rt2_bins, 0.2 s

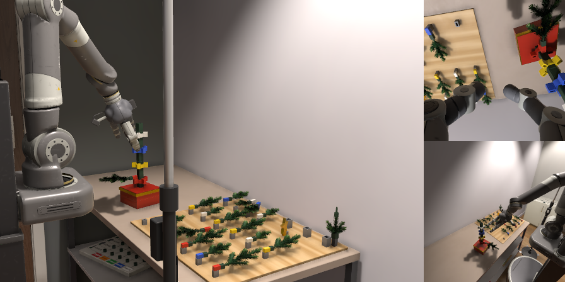R 410 268 1048, 41 2 -91, 12 99 7, 25, tips 0 -26 176, 30 124 157, 0 23 178, -30 123 159. Base. Camera -204 -1408 1436, 48 85 -21, 87 -49 1

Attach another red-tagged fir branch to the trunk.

0 141 95 136 126 124 105 213 128 128 128 128 128 128 128 128 128 128 128 128 128 128 128
